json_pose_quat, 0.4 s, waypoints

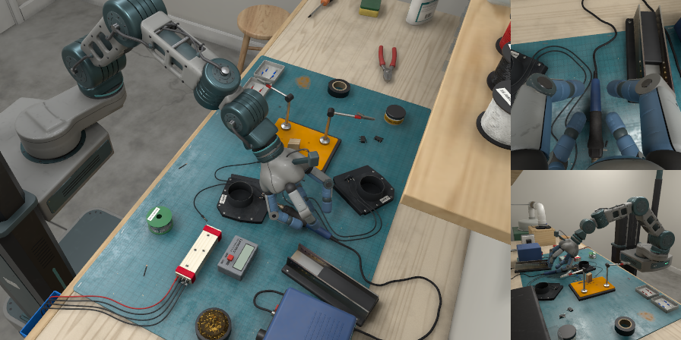R 105 -673 952, -10 -66 -74, -62 63 -47, 48, tips 0 -34 157, 33 0 157, 0 34 157, -34 0 157. Camera -452 -785 1747, 59 26 -76, 44 -90 3
{"arm": {"position": [0.105, -0.673, 0.952], "rotation": [0.162, 0.292, -0.887, 0.319], "gripper": 0.048, "thumb": [0.000, -0.034, 0.157], "index": [0.033, 0.000, 0.157], "middle": [0.000, 0.034, 0.157], "ring": [-0.034, 0.000, 0.157]}}

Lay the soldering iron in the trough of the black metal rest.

{"arm": {"position": [0.104, -0.675, 0.938], "gripper": 0.049, "thumb": [0.000, -0.034, 0.158], "index": [0.034, 0.000, 0.157]}}
